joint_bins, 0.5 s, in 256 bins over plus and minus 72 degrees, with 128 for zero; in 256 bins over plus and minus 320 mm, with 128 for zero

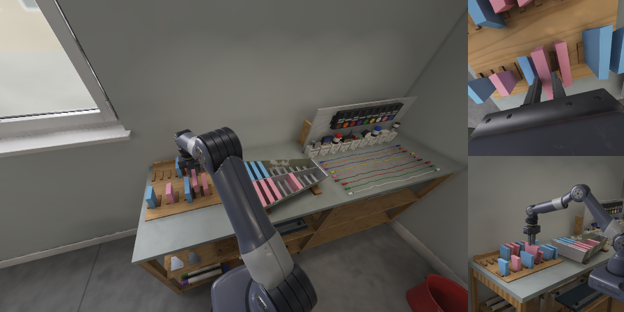R joints -19 53 56 0 70 18, 614 189 157, 1 0 -100, 1 -100 0, 22. Torso joints 576. Base. Camera 24 132 760, 73 -20 -65, -26 -97 0

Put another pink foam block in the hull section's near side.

142 106 144 128 134 114 41 128 128 128 128
